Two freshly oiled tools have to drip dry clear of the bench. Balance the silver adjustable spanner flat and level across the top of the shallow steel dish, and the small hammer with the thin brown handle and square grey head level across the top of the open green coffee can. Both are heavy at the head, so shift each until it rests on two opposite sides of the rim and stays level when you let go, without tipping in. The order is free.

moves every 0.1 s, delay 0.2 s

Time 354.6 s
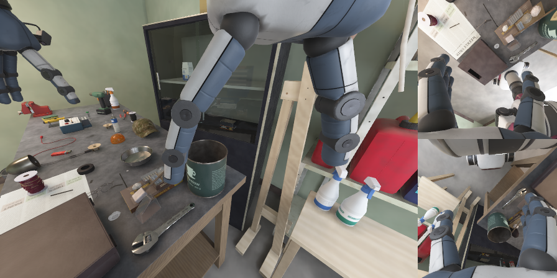C529 R511518278500600499400500501126t500425645i523574647m500574647r477574647e583493288 L407516329500600500600500499126t500576645i523426647m500426647r477426647e458476271

hold
L500501500
L499504499498502500500
L499510497496506499500
L498517496493510498500e491499501
L498522494490514497500e486498501
L498527492488518496500e484498502
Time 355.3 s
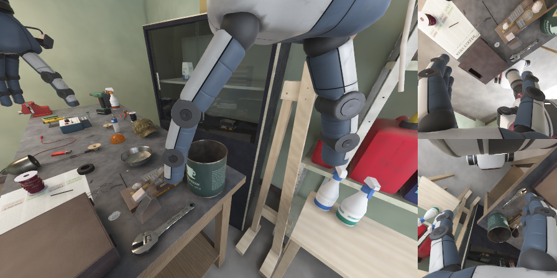C529 R511518278500600500400500501126t500425645i523574647m500574647r477574647e583493288 L406519328501600496600499493126t500576645i523426647m500426647r477426647e456476272

L499533490487522494500e482498503
L502538488486526491500e479499504
L505541487485531488500e476500504
L509544485485535485500e473501504
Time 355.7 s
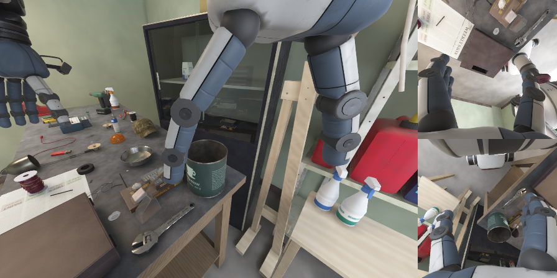C528 R511518278500600500400500501126t500425645i523574647m500574647r477574647e583493288 L406534323505596474591485461126t500576645i523426647m500426647r477426647e448475273

L514546483486538481500e470501503
L520545481488542478500e467502502
L525542480490545475500e466503501
L530537480492547472500e465504500
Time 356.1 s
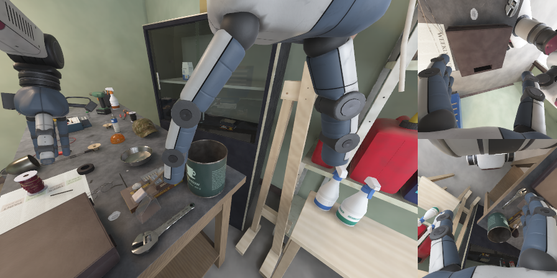C529 R511518278500600500400500501126t500425645i523574647m500574647r477574647e583493288 L411551316507588452556457429126t500576645i523426647m500426647r477426647e436476274

L532530481495550471500e464505498
L533524481498552470500e463506496
L534517484501552470500e463507495
L533511487504552470500e464508494
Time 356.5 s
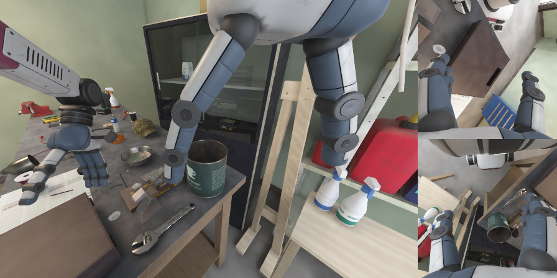C528 R511518278500600499400500501126t500425645i523574647m500574647r477574647e583493288 L424566307501580439476441423126t500576645i523426647m500426647r477426647e420478274

L532505489506552471500e465509493
L531500492509551473500e467510492
L529495495511548476500e469511491
L526491497513545479500e470511490
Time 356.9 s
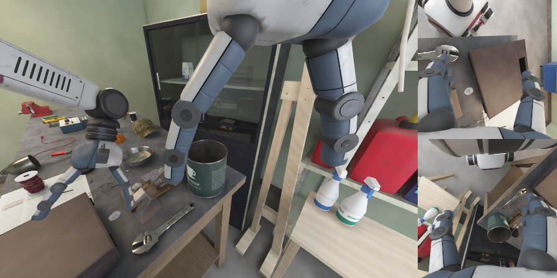C529 R511518278500600500400500501126t500425645i523574647m500574647r477574647e583493288 L437570302490585448409471469126t500576645i523426647m500426647r477426647e406482272

L524487499514542482500e473511491
L521485499514538485500e476510491
L518486499514533487500e479510491
L515486501513528490500e481509492
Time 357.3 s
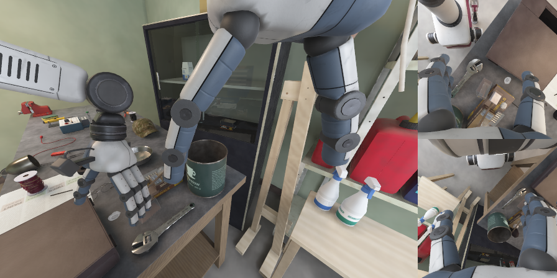C529 R511518278500600500400500501126t500425645i523574647m500574647r477574647e583493288 L449566301490596474405499532126t500576645i523426647m500426647r477426647e394487268

L512487501512523492500e485508493
L509489500509517494500e489506494
L506492500507512497500e492505496
L504495501504507498500
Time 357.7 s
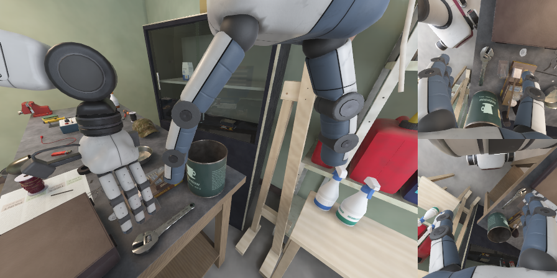C528 R511518278500600500400500501126t500425645i523574647m500574647r477574647e583493288 L455559302499600496428502569126t500576645i523426647m500426647r477426647e388490265

hold
hold
hold
hold
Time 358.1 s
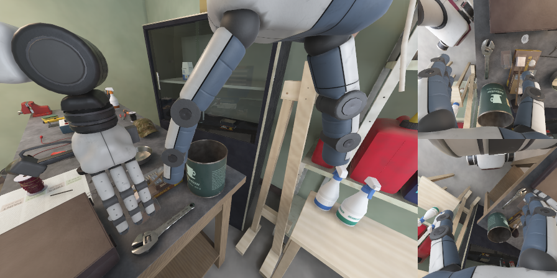C529 R511518278500600500400500501126t500425645i523574647m500574647r477574647e583493287 L456558302500600500432500574126t500576645i523426647m500426647r477426647e387490264

L499511500t500496500i500504500m500504500r500504500e497508507
L499522499t500488500i500512500m500512500r500512500e495515513
L500529500t500488500i500512500m500512500r500512500e496514513
L500531500t500490500i500511500m500511500r500511500e499511511
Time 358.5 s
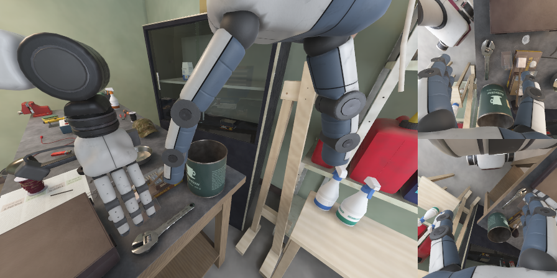C528 R511518278500600500400500501126t500425645i523574647m500574647r477574647e583493288 L456563302500600500432500573122t500571645i523431647m500431647r477431647e385494267

L500532500t500493500i500511500m500511500r500511500e500509510
L500532500t500494500i500511500m500511500r500511500e501509511
L500532500t500494500i500511500m500511500r500511500e503509512
L500532499t500493500i500511500m500511500r500511500e501509511
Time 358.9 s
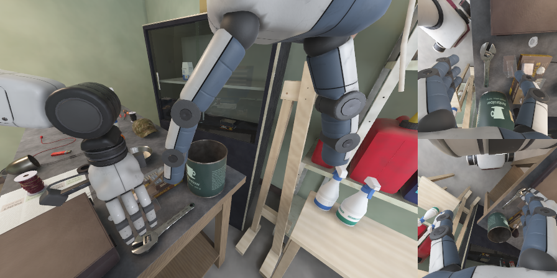C529 R511518278500600500400500501126t500425645i523574647m500574647r477574647e583493288 L456577302500600500432500573097t500560646i523446647m500446647r477446647e385498272

L500532500t500492499i500504500m500504500r500504500e502510512
L499532500t500491499i500504500m500504500r500504500e503510512
L499531500t500491500i500504500m500504500r500504500e505511513
L500528500t500499500i500501500m500501500r500501500e507505511
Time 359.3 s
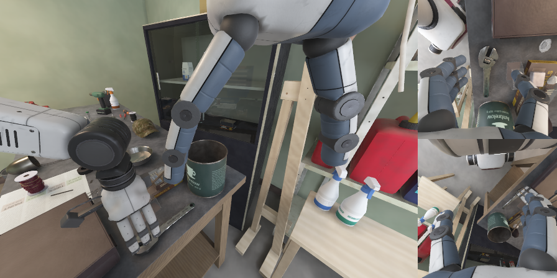C528 R511518278500600500400500501126t500425645i523574647m500574647r477574647e583493288 L456592302500600500432500573079t500551645i523455647m500455647r477455647e387502277

L500523499t500493500i500505500m500505500r500505500
L500517499t500498500i500502500m500502500r500502500
L500509500t500496500
Lt500496500i500502500m500502500r500502500
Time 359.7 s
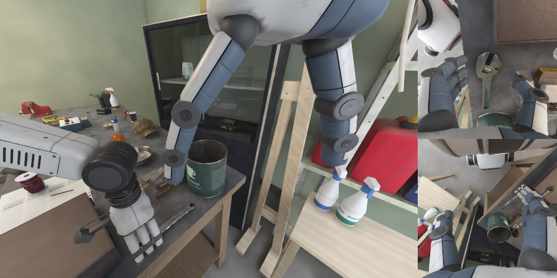C528 R511518278500600500400500501126t500425645i523574647m500574647r477574647e583493288 L456601302500600500432500573071t500547645i523458647m500458647r477458647e389505282

Lt500485498i500508499m500508499r500508499
Lt500498500i500501500m500501500r500501500
Lt500501500i500497500m500497500r500497500
L499502501
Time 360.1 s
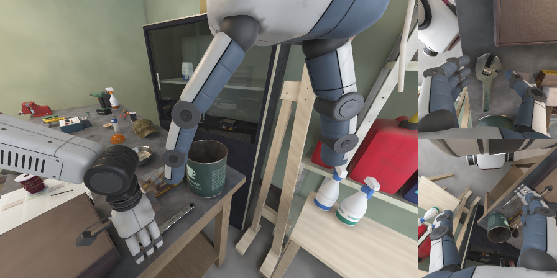C528 R511518278500600500400500501126t500425645i523574647m500574647r477574647e583493288 L456602302500600500432500573058t500539645i523463646m500463646r477463646e389505282

L499504501i500497500m500497500r500497500
L499505501
L499505500
L500505500
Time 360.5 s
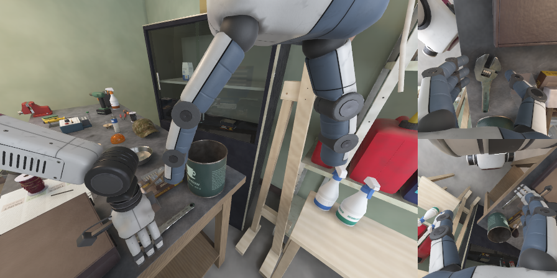C529 R511518278500600500400500501126t500425645i523574647m500574647r477574647e583493288 L456603302500600500432500573067t500543645i523458647m500458647r477458647e389506282

L500506500
L500506500
L500506500
L500506500
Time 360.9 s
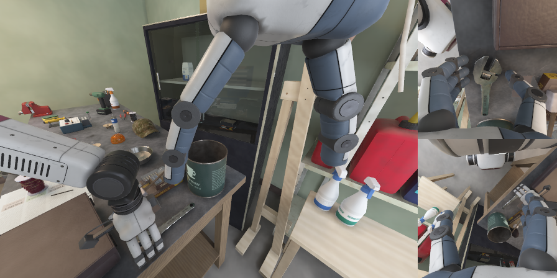C529 R511518278500600500400500501126t500425645i523574647m500574647r477574647e583493288 L456606302500600500432500573067t500543645i523458647m500458647r477458647e390506283

L500505500
L500500500
hold
hold
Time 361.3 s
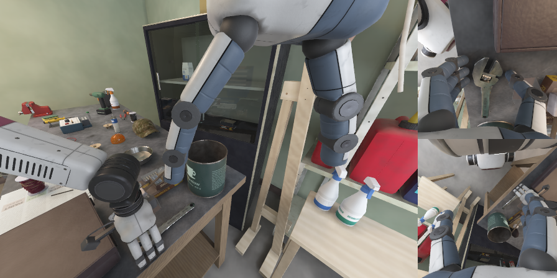C528 R511518278500600500400500501126t500425645i523574647m500574647r477574647e583493288 L456607302501600499432501573067t500543645i523458647m500458647r477458647e390507284

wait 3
Lt500498500i500502500m500502500r500502500
Lt500489500i500511500m500511500r500511500
Lt500488500i500512500m500512500r500512500
Lt500488500i500512500m500512500r500512500
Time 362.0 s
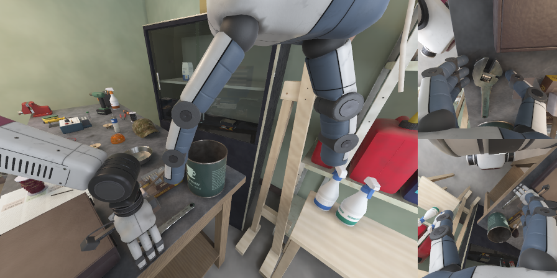C529 R511518278500600500400500501126t500425645i523574647m500574647r477574647e583493288 L456607302500600500432500573063t500541645i523460647m500461647r477461647e390507284

Lt500497500i500501500m500501500r500501500
Lt500486496i500505498m500508498r500505498
Lt500474491i500510497m500514496r500511497
L500501500t500469488i500513496m500518495r500515496
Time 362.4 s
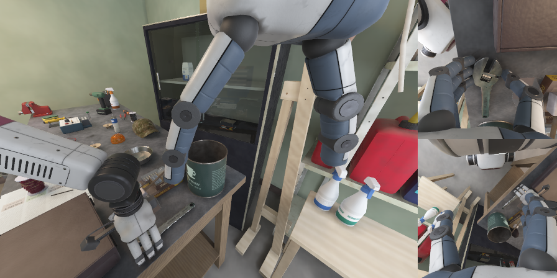C529 R511518278500600500400500501126t500425645i523574647m500574647r477574647e583493288 L456607302500600500432500573051t500534645i523469646m500466647r477468647e390507284

Lt500471490m500519496
L500497500t500470489i500516496m500522495r500518496
L500493500
L500485500
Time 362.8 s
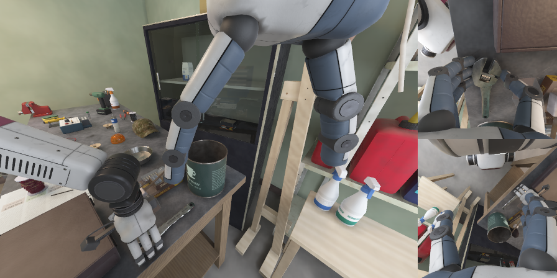C529 R511518278500600500400500501126t500425645i523574647m500574647r477574647e583493288 L456607302500600500432501573048t500532644i523470646m500466646r477469646e390507284

L500478500
L500475500
L501477500
L501485500
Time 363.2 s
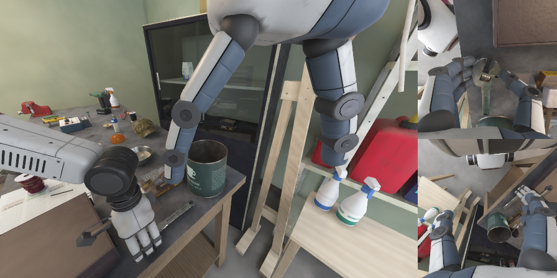C529 R511518278500600500400500501126t500425645i523574647m500574647r477574647e583493288 L455600302500600500432500573048t500532644i523470646m500466646r477469647e389503280

hold
hold
L500499500
L500498500
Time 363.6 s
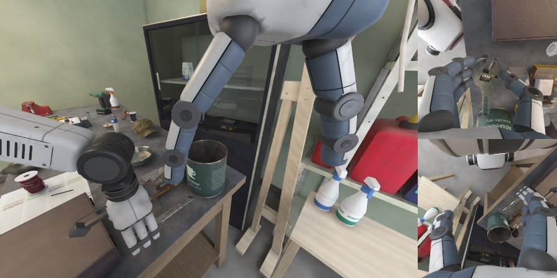C529 R511518278500600499400500501126t500425645i523574647m500574647r477574647e583493288 L456595302500600500432500573048t500532644i523470646m500466646r477469647e389501278

L499488502501499500500
L498476504501498500500e493495489
L493463508501496500500e490494483
L487455512501494500500
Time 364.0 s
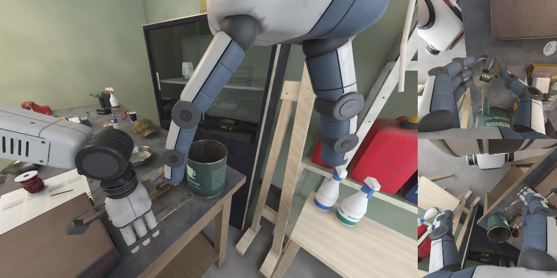C529 R511518278500600500400500501126t500425645i523574647m500574647r477574647e583493288 L455590303500600500431500572048t500532644i523470646m500466646r477469647e388500276

L478459519501489499500
L469469526501485499500
L464482531501482499500
L463493534501481499500
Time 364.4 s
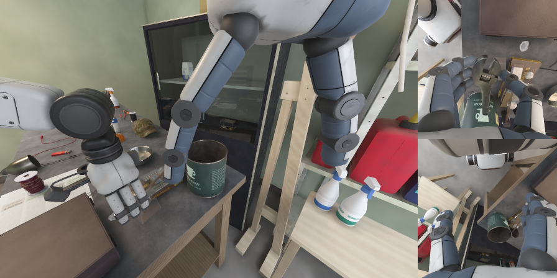C528 R511518278500600500400500501126t500425645i523574647m500574647r477574647e583493288 L444572313501600501419500558048t500532644i523470646m500466646r477469647e381498267

L466499538501480500500e495509503
L470500542501480500500
L475500546501481500500
L480500549501481500500
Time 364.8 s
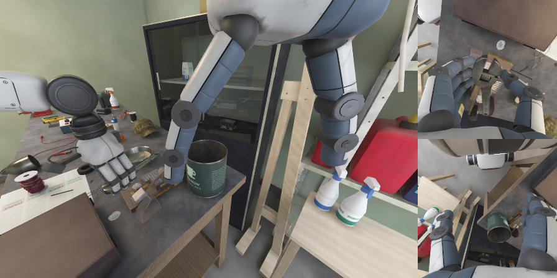C529 R511518278500600500400500501126t500425645i523574647m500574647r477574647e583493288 L432572327502600501407501536048t500532644i523470646m500466646r477469647e379502267

L483501552502481500500
L485501554502481500500e522505529
L486505554502481500500e523510531
L486511553502483500500e524514532
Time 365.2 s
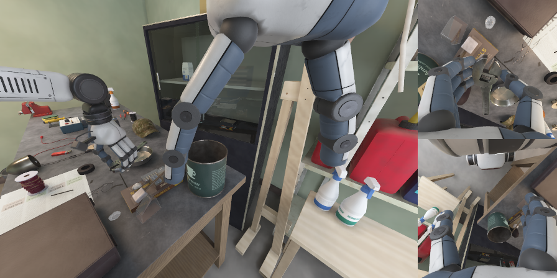C528 R511518278500600500400500501126t500425645i523574647m500574647r477574647e583493288 L423572352502600502400502505048t500532644i523470646m500466646r477469647e387503278

L486520549502486501500e524520532
L486526544502488501500
L486531535502491501500
L488530528502495500500
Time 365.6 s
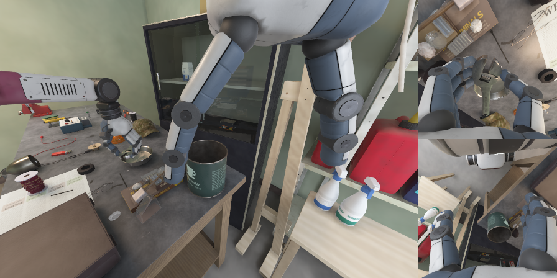C528 R511518278500600500400500501126t500425645i523574647m500574647r477574647e583493288 L418579370502600502401502486048t500532644i523470646m500466646r477469647e397512292

L492525519502497500500
L495519512
L497511507
hold
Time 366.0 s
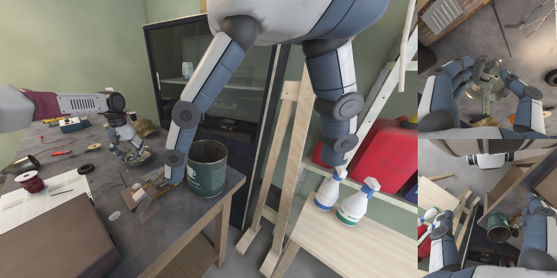C529 R511518278500600500400500501126t500425645i523574647m500574647r477574647e583493288 L414590379502600503402503480048t500532644i523470646m500466646r477469647e402520298

hold
L500499499501500501500
L500500500
hold
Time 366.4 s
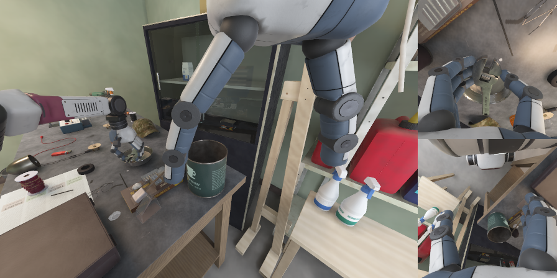C529 R511518278500600500400500501126t500425645i523574647m500574647r477574647e583493288 L413591379501600504402502480048t500532644i523470646m500466646r477469647e402521299

L500501501
L501503500
L501505500
L500505501
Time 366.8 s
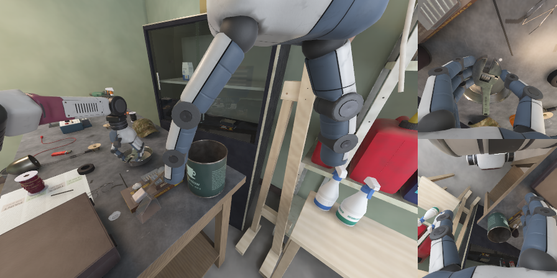C529 R511518278500600499400500501126t500425645i523574647m500574647r477574647e583493288 L414592379501600504402502480048t500532644i523470646m500466646r477469647e403521299

L500504501
L500504501
L500505500
L500505500
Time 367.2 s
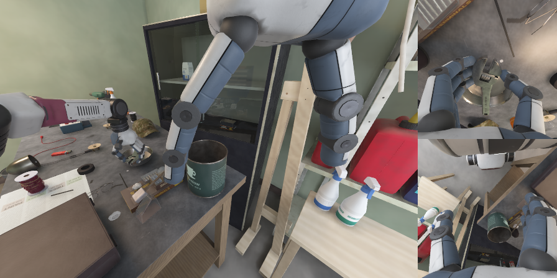C529 R511518278500600500400500501126t500425645i523574647m500574647r477574647e583493288 L414594380501600504402502480048t500532644i523470646m500466646r477469647e403523300

L500504500
L500504500
L501505500
L500504500
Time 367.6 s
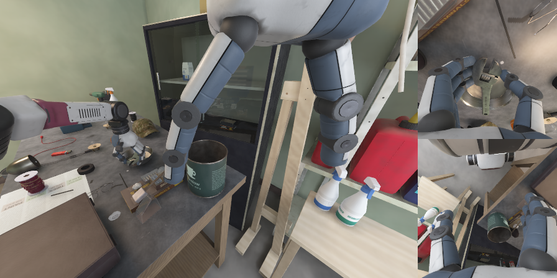C529 R511518278500600500400500501126t500425645i523574647m500574647r477574647e583493288 L414597380501600504402502480048t500532644i523470646m500466646r477469647e403523300

L500499500
hold
L500499500
hold
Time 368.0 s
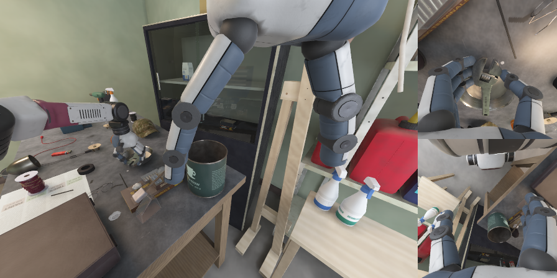C529 R511518279500600499400500501126t500425645i523574647m500574647r477574647e583493288 L414597380501600504402502480048t500532644i523470646m500466646r477469647e403523300

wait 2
L500500500t500484496i500508499m500511498r500509498
Lt500501500i500501500m500501500r500501500
Lt500501500i500499500m500499500r500499500
Lt500502500i500497500m500497500r500497500
Lt500502500i500496500m500496500r500496500
Lt500505500i500493500m500495500r500493500
Lt500506500r500495500
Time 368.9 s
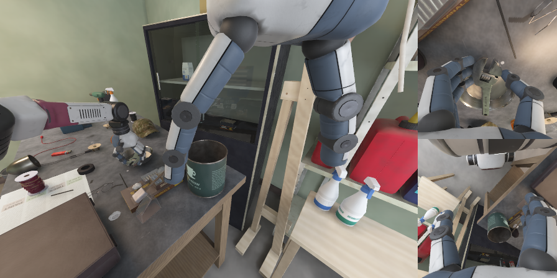C529 R511518278500600500400500501126t500425645i523574647m500574647r477574647e583493288 L414597380501600504402502480054t500535644i523468646m500463646r477466647e403523300

Lt500504501i500496501m500500501
Lm500501500
hold
L500493500
L500481500
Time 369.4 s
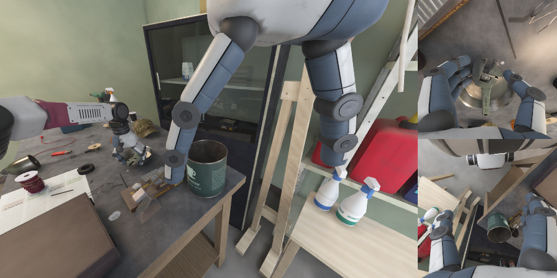C529 R511518278500600499400500501126t500425645i523574647m500574647r477574647e583493288 L414597380501600505402502480061t500540645i523462647m500461647r477462647e403523300

L501469498499497499500
L503463494499492498500
L505469491499487497500
L506483488499484497500
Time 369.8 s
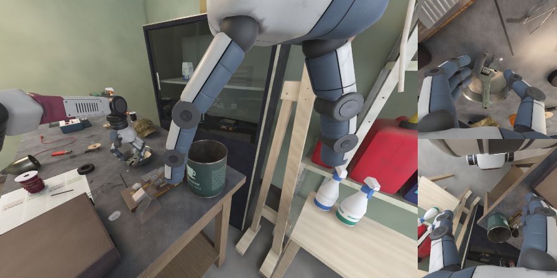C529 R511518278500600500400500501126t500425645i523574647m500574647r477574647e583493288 L414587379502600504403503477061t500540645i523462647m500461647r477462647e403518298

L507494487499482496500
L507497487498482496500
L507497487498482496500
L507497487499482496500e489493490
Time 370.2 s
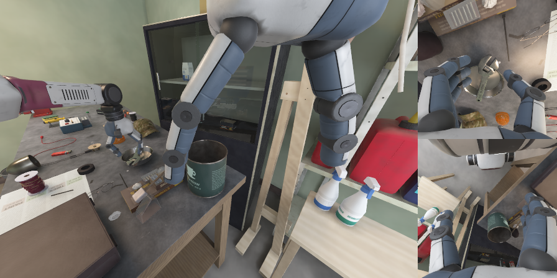C529 R511518278500600499400500501126t500425645i523574647m500574647r477574647e583493288 L417580374506600504411507454061t500540645i523462647m500461647r477462647e400512294

L507497487499481496500e488494489
L507497487499481496500
L507497486498482496500
L508496486498482495500
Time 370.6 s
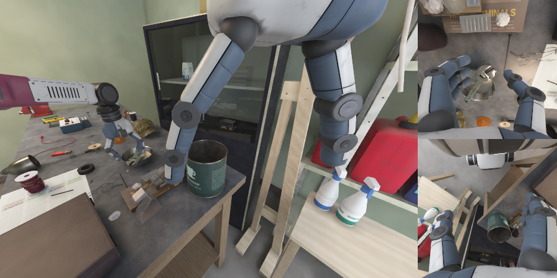C529 R511518279500600500400500501126t500425645i523574647m500574647r477574647e583493288 L420579368511599505431511429061t500540645i523462647m500461647r477462647e395509289

L507497487499482495500
L507497487499482496500
L507497487498482496500
L508497487498482496500
